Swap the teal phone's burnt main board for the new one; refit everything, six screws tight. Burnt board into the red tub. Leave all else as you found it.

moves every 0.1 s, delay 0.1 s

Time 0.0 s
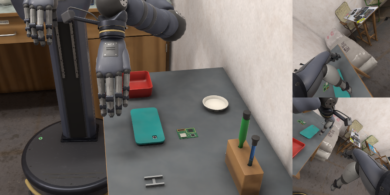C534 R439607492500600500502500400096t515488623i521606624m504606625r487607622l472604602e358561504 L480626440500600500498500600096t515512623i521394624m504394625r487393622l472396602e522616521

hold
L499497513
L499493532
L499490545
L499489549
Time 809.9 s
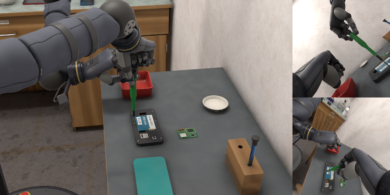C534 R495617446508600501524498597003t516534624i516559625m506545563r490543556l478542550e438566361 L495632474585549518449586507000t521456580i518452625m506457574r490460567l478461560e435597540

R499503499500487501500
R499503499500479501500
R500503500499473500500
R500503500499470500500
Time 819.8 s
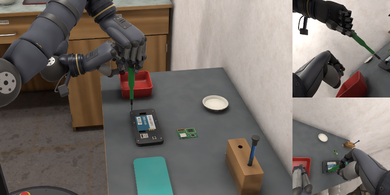C534 R494616456499600493590498456002t516535624i516559625m506545563r490543556l478542550e431595406 L494632485585549518449586507000t521456580i518452625m506457574r490460567l478461560e435595550

hold
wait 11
R499501499499500499500
R498502499498500498500
R498503500
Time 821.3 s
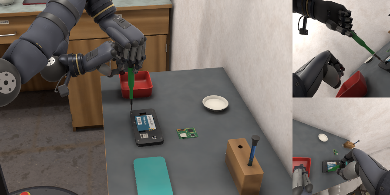C534 R493616456500600492590497456002t516535624i516559625m506545563r490543556l478542550e431595406 L494632485585549518449586507000t521456580i518452625m506457574r490460567l478461560e435595550

hold
hold
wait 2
R500501500
R500502500
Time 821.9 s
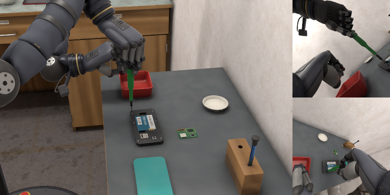C534 R493617456501600491590495456002t516535624i516559625m506545563r490543556l478542550e430595406 L494632485585549518449586507000t521456580i518452625m506457574r490460567l478461560e435595550

R500502500
R500502500
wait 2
R500499500
R500497500
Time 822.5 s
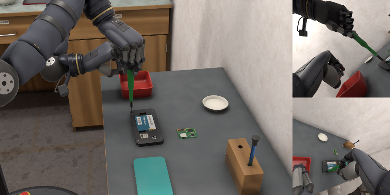C534 R493617456501600491590495456002t516535624i516559625m506545563r490543556l478542550e430595406 L494632485585549518449586507000t521456580i518452625m506457574r490460567l478461560e435595550

hold
R500500500
R500502500
R500502500
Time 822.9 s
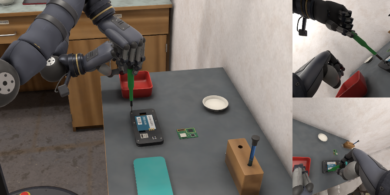C534 R493617456501600491590495456002t516535624i516559625m506545563r490543556l478542550e430595406 L494632485585549518449586507000t521456580i518452625m506457574r490460567l478461560e435595550

R500502500
hold
hold
R500499500e503499498
R500497500
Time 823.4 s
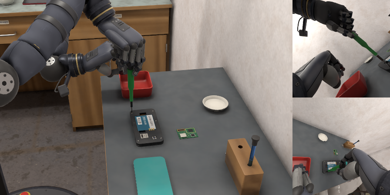C534 R493617456501600491590495456002t516535624i516559625m506545563r490543556l478542550e430595405 L494632485585549518449586507000t521456580i518452625m506457574r490460567l478461560e435595550

hold
R500500500
R500502500
R500502500
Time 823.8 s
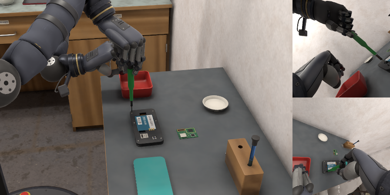C534 R493617456501600491590495456002t516535624i516559625m506545563r490543556l478542550e431595405 L494632485585549518449586507000t521456580i518452625m506457574r490460567l478461560e435595550

R500501500
R500501500
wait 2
R499502500
R499504500
R499505499
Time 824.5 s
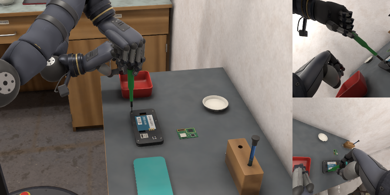C534 R493617456501600491590495456002t516535624i516559625m506545563r490543556l478542550e430595405 L494632485585549518449586507000t521456580i518452625m506457574r490460567l478461560e435595551

R498505499500499500500
R498505499500494500500
R499505499500489500500
R500505499500486501500
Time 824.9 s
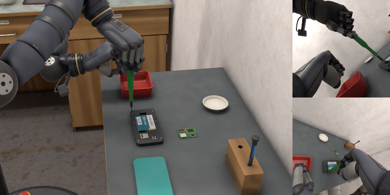C534 R493618456503600491592494461002t516535624i516559625m506545563r490543556l478542550e430594402 L494632485585549518449586507000t521456580i518452625m506457574r490460567l478461560e435595550

R500505499500487501500
R499505499500492501500
R499505499
hold
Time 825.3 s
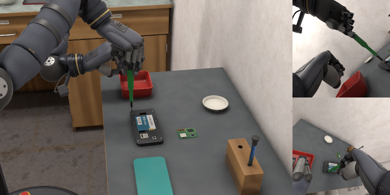C534 R493618456504600492596494474002t516535624i516559625m506545563r490543556l478542550e429594398 L494632485585549518449586507000t521456580i518452625m506457574r490460567l478461560e435595550

hold
R500505499499493501500
R500505498499488501500
R500505498500486500500e501493479
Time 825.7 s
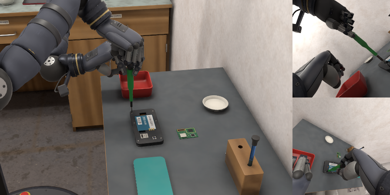C534 R493618456504600492597495478002t516535624i516559625m506545563r490543556l478542550e429593397 L494632485585549518449586507000t521456580i518452625m506457574r490460567l478461560e435595550

R499505499500486500500
R499505499500491501500t500521492
hold
hold
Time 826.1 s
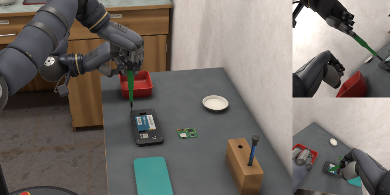C534 R493618456506600492600494496002t516535624i516559625m506545563r490543556l478542550e430591390 L494632485585549518449586507000t521456580i518452625m506457574r490460567l478461560e435595551

R500505499500494501500
R500505498500488501500
R500505498500486501500
R500505498500487500500
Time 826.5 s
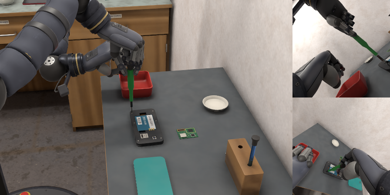C534 R493618456506600493600494504002t515535624i516559625m506545563r490543556l478542550e430589387 L494632485585549518449586507000t521456580i518452625m506457574r490460567l478461560e435595551

R500505499500491500500
hold
hold
R500505499499500501500
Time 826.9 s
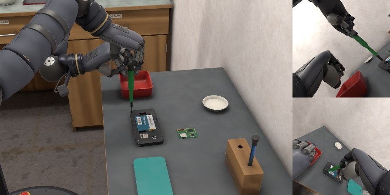C534 R493618456507600494598494517002t515535624i516559625m506545563r490543556l478542550e430587383 L494632485585549518449586507000t521456580i518452625m506457574r490460567l478461560e435595551

hold
R499505499t503521492
R499505499500499501500
R500505499500494501500
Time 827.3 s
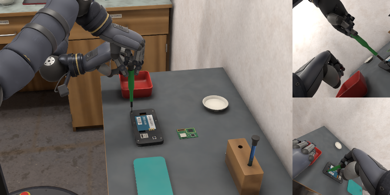C534 R493618455507600494598494517002t514535624i516559625m506545563r490543556l478542550e431587383 L494632485585549518449586507000t521456580i518452625m506457574r490460567l478461560e435595551

R500505499500489501500
R500505499500487501500
R500505499499487500500
R500505499499491500500
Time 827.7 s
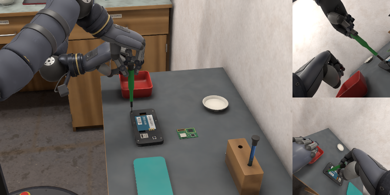C534 R494618456507600495595494530002t515535624i516559625m506545563r490543556l478542550e431585379 L494632485585549518449586507000t521456580i518452625m506457574r490460567l478461560e435595551

hold
hold
R499503499500500501500
R499501499
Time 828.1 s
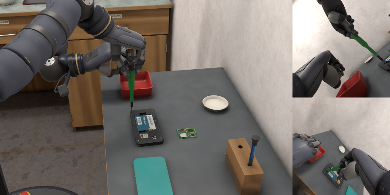C534 R494618456508600495593494537002t515535624i516559625m506545563r490543556l478542550e432583377 L494632485585549518449586507000t521456580i518452625m506457574r490460567l478461560e435595551

R500499499
R500497500500502500500e504498500
R500496502500512500500e502506511
R499497503500524500500
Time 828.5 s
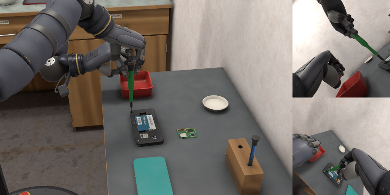C534 R494617455508600495593495536002t515535624i516559625m506545563r490543556l478542550e432583377 L494632485585549518449586507000t521456580i518452625m506457574r490460567l478461560e435595551

R499499503500538500500
R500500502500548500500
R500500501500545500500t504521492e498519554
R500500500499534500500
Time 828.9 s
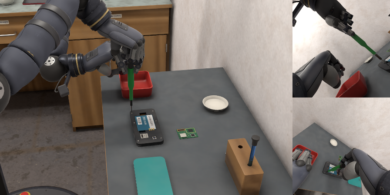C534 R493616456504600493599495486002t515535624i516559625m506545563r490543556l478542550e431592394 L494632485585549518449586507000t521456580i518452625m506457574r490460567l478461560e435595551

R500500499499518500500
hold
R500501499
hold
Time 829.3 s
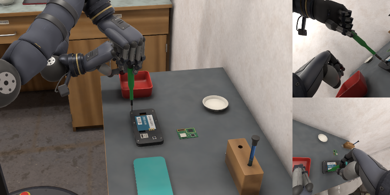C534 R493616456502600491590495456002t516535624i516559625m506545563r490543556l478542550e431595405 L494632485585549518449586507000t521456580i518452625m506457574r490460567l478461560e435595551

hold
hold
hold
hold
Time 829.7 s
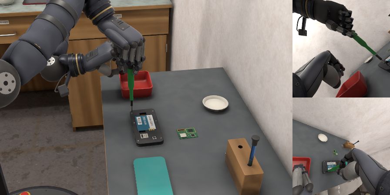C534 R493617456502600491590495456002t516535624i516559625m506545563r490543556l478542550e431595405 L494632485585549518449586507000t521456580i518452625m506457574r490460567l478461560e435595551

R499501499
R499502499
R500503500
hold
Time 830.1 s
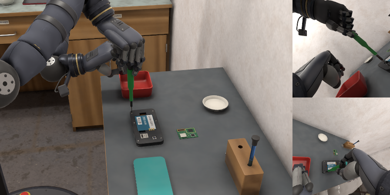C534 R493617456502600491590495456002t516535624i516559625m506545563r490543556l478542550e431595404 L494632485585549518449586507000t521456580i518452625m506457574r490460567l478461560e435595551

R500501500
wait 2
R499502500
R499504500
R499505499
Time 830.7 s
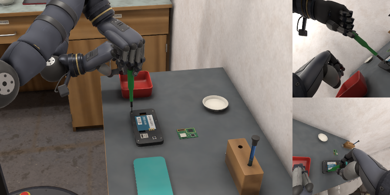C534 R493618456502600491590495456002t516535624i516559625m506545563r490543556l478542550e430595404 L494632485585549518449586507000t521456580i518452625m506457574r490460567l478461560e435595551

R498505499
R499505499500495500500
R500505499500489500500
R500505499500486501500
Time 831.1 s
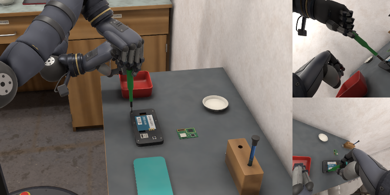C534 R493618456503600491592494461002t516535624i516559625m506545563r490543556l478542550e430594401 L494632485585549518449586507000t521456580i518452625m506457574r490460567l478461560e435595550

R499505499500487501500
R499505499500491501500
hold
hold
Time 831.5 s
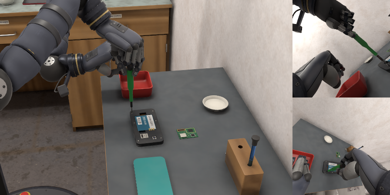C534 R493618455504600492597494475002t517535624i516559625m506545563r490543556l478542550e429593397 L494632485585549518449586507000t521456580i518452625m506457574r490460567l478461560e435595550

R500505500499494500500
R500505499499488500500e502494484
R500505499500486501500e502492480
R500505498500487501500t500521492e501493482
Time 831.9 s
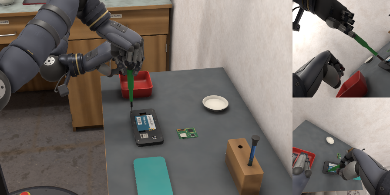C534 R493618456505600492598494483002t517535624i516559625m506545563r490543556l478542550e430592394 L494632485585549518449586507000t521456580i518452625m506457574r490460567l478461560e435595551

R499505499500491501500
R499505500
hold
hold
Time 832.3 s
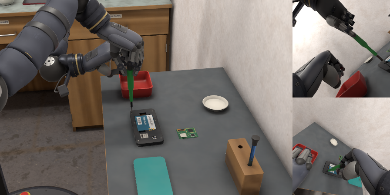C534 R493618455506600493600494496002t518535624i516559625m506545563r490543556l478542550e430590389 L494632485585549518449586507000t521456580i518452625m506457574r490460567l478461560e435595550

R500505499500494500500
R500505499500488500500
R500505498499486501500
R500505499499487501500
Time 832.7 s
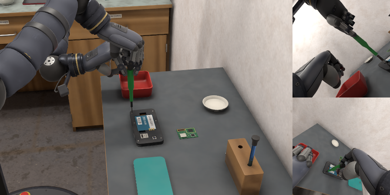C534 R493618456507600494600494504002t517535624i516559625m506545563r490543556l478542550e430589386 L494632485585549518449586507000t521456580i518452625m506457574r490460567l478461560e435595551

R499505500500491501500
R499505500
Rt499521492i504477490
hold
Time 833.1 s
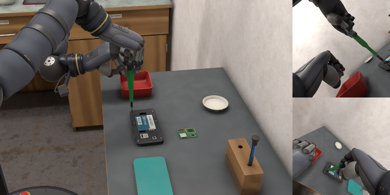C534 R493618455507600494598494517002t517535624i516559625m506545563r490543556l478542550e431587382 L494632485585549518449586507000t521456580i518452625m506457574r490460567l478461560e435595551

hold
hold
hold
R499505499500494501500
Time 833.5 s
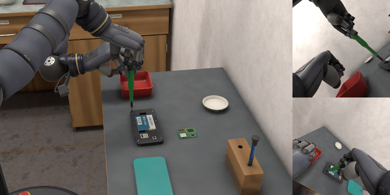C534 R493618455507600494598494517002t514535624i519559625m506545563r490543556l478542550e431587382 L494632485585549518449586507000t521456580i518452625m506457574r490460567l478461560e435595551

R499505499500488501500t505520493
R500505499499486500500
R500505499499487500500t510521492
R499505499500492501500t511522492
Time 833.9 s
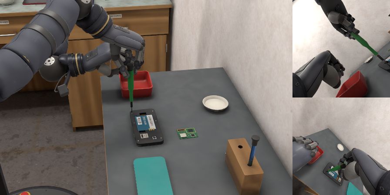C534 R493618455508600495594494532001t510535623i520557625m506545563r490543556l478542550e432583377 L494632485585549518449586507000t521456580i518452625m506457574r490460567l478461560e435595551

hold
R499505500500499501500t512522492
hold
R500504499
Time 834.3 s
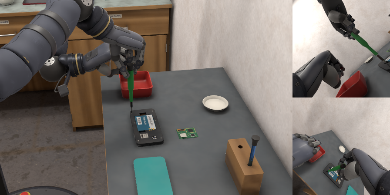C534 R493618456508600496593494537002t512534624i520557625m506545563r490543556l478542550e432583376 L494632485585549518449586507000t521456580i518452625m506457574r490460567l478461560e435595551

R500503499
R500501499t511523491
R500499500
R500497500499502500500
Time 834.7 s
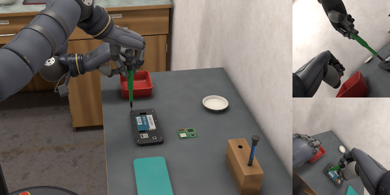C534 R493618455508600496593494537002t516534624i520558625m506545563r490543556l478542550e432582376 L494632485585549518449586507000t521456580i518452625m506457574r490460567l478461560e435595551

R500496502500512500500
R500497504500524500500e499516527
R500499503500538500500e498523544
R500500502499548500500t501523491i500479490
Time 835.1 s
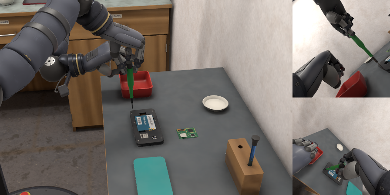C534 R493616456506600494599495513003t521533624i520558625m506545563r490543556l478542550e432589387 L494632484585549518449586507000t521456580i518452625m506457574r490460567l478461560e435595551

R499500501499545500500
R499499501499533500500
R500500500499518500500i497477489
R500501499
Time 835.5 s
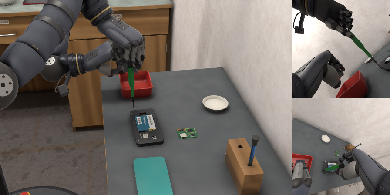C534 R493616456502600491592495461002t519534624i524557625m506545563r490543556l478542550e431594403 L494632485585549518449586507000t521456580i518452625m506457574r490460567l478461560e435595551

Rt506523491
R500501499i501479490
Ri502480491
Rt500523491
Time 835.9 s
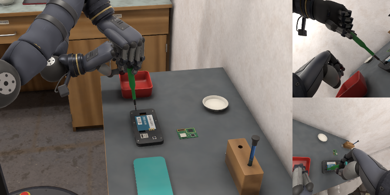C534 R493617456501600491590495456003t522534624i517557625m506545563r490543556l478542550e431595405 L494632484585549518449586507000t521456580i518452625m506457574r490460567l478461560e435595551

hold
Rt497522492
Rt496521492i503481492
R500499500t495520493
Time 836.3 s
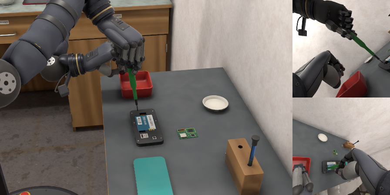C534 R493617456501600491590495456002t524534624i516558625m506545563r490543556l478542550e431595405 L494632485585549518449586507000t521456580i518452625m506457574r490460567l478461560e435595551

R500498500i503482493
hold
Rt498519493
hold
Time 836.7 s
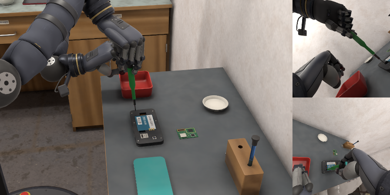C534 R493616456501600491590495456002t519534624i516559625m506545563r490543556l478542550e431595405 L494632485585549518449586507000t521456580i518452625m506457574r490460567l478461560e435595551

hold
Rt499518493
Ri503482492
Rt498518493
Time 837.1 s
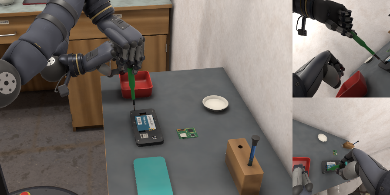C534 R493616456501600491590495456002t519534624i516559625m506545563r490543556l478542550e431595405 L494632485585549518449586507000t521456580i518452625m506457574r490460567l478461560e435595551

hold
hold
hold
hold
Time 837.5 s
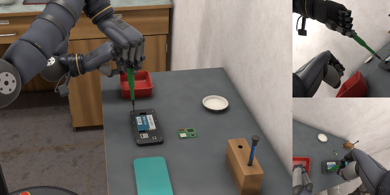C534 R493616456501600491590495456003t517534624i516558625m506545563r490543556l478542550e431595405 L494632485585549518449586507000t521456580i518452625m506457574r490460567l478461560e435595551

hold
hold
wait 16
Rt499518494i503482493
hold
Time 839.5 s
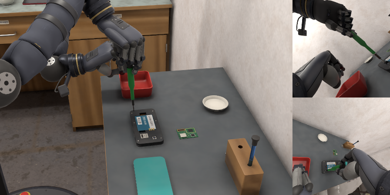C534 R493616456501600491590495456003t516534624i516558625m506545563r490543556l478542550e431595405 L494632485585549518449586507000t521456580i518452625m506457574r490460567l478461560e435595551

hold
hold
Rt502519493
hold
